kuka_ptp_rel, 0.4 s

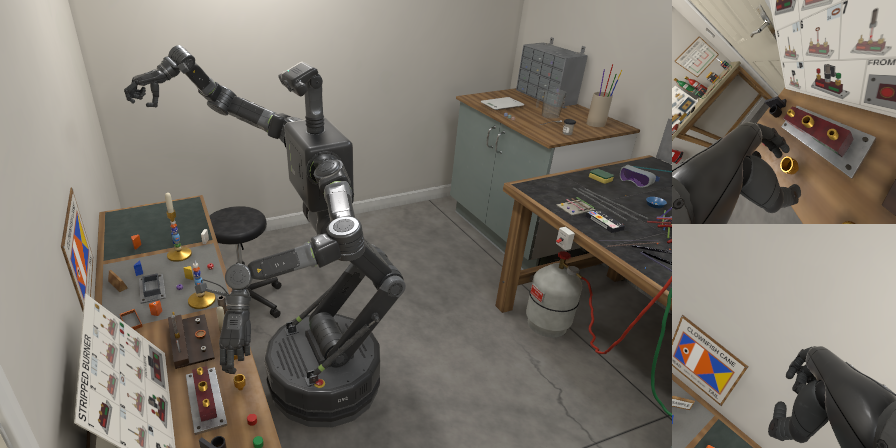R joints 111 42 -59 86 -109 80 -147, 560 -204 1382, 40 16 -90, 89 16 42, 22, tips 16 21 106, 17 72 108, 6 43 74, -10 40 66, -22 39 60. L joints 70 80 -79 85 50 -71 81, 445 626 930, 0 0 -100, -40 -92 0, 48, tips 15 -15 124, 23 -78 125, 6 -78 125, -10 -40 66, -22 -39 60. Torso joints 324. Base. Camera 522 1670 1943, -29 -81 -51, -94 34 -1

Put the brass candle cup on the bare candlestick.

R: PTP_REL {A1 -0.29, A2 0.22, A3 -0.03, A4 0.30, A5 -0.04, A6 -0.19, A7 0.09}
R: GRIP(22.1)
L: PTP_REL {A1 2.04, A2 -0.84, A3 -4.02, A4 -4.52, A5 1.18, A6 2.33, A7 0.11}
L: GRIP(47.9)
SET_torso({t1 1.9})
